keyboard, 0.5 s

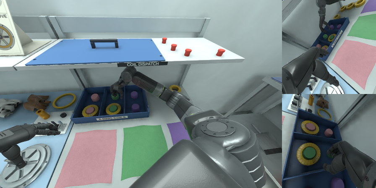R -151 488 459, 4 100 -6, -90 7 43, 36, tips 15 22 124, 21 73 125, 4 73 125, -12 73 122, -28 75 109. L -358 388 105, 0 100 0, -39 0 -92, 96, tips 15 12 123, 21 -106 124, 4 -106 125, -13 -107 122, -28 -104 102. Base. Head -35 44. Camera 591, 2 71 70, 100 -2 0

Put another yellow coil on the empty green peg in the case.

R> d100 w44 i1 e3 x1
